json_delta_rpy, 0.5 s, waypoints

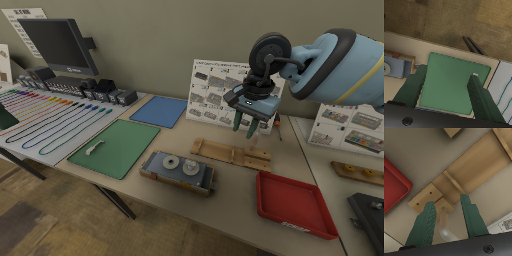R 510 -177 157, 0 -1 -100, 76 65 -1, 35. L 402 298 305, 1 0 -100, 34 94 0, 56. Base. Camera 223 -5 419, 76 -4 -65, -5 -100 0

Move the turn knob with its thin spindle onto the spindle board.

{"right": {"position": {"x": -30.3, "y": 85.9, "z": -2.9}, "rotation": {"roll": 0.5, "pitch": 0.0, "yaw": -32.8}}, "left": {"position": {"x": 0.1, "y": 0.0, "z": -0.1}}, "base": {"forward": -0.1, "left": 0.1, "turn_left": 0.0}}
